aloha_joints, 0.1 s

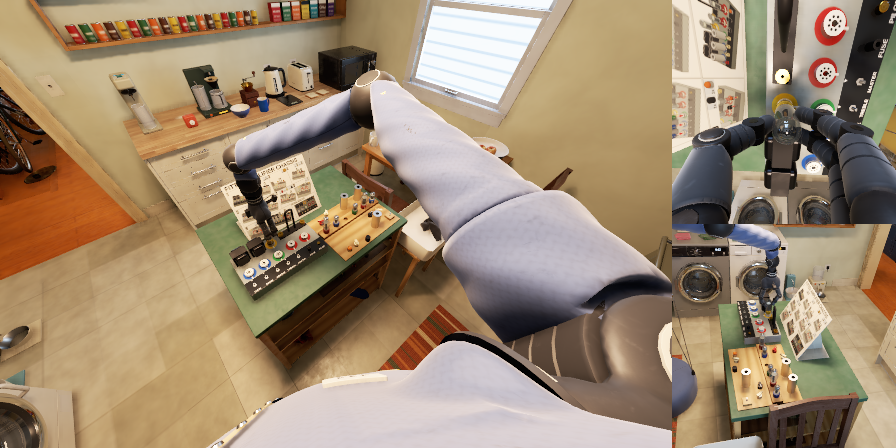R joints 92 7 -116 82 -64 5 -38, 810 91 990, 0 -1 -100, -92 -40 1, 23, tips 0 -23 176, 15 23 178, -15 22 178. Torso joints 921. Base. Head -17 49. Camera 150 -10 1737, 62 -20 -76, -29 -96 1
[1.613, 0.127, -2.029, 1.429, -1.123, 0.094, -0.664, 0.15, 0.000, -0.023, 0.176, 0.015, 0.023, 0.178, -0.015, 0.022, 0.178, 0.921, 0.000, 0.000, 0.000, -0.294, 0.847]

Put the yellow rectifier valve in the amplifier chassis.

[1.607, 0.124, -2.032, 1.421, -1.119, 0.091, -0.667, 0.05, 0.000, 0.006, 0.163, 0.015, -0.002, 0.168, -0.015, -0.003, 0.168, 0.921, 0.000, 0.000, 0.000, -0.294, 0.847]
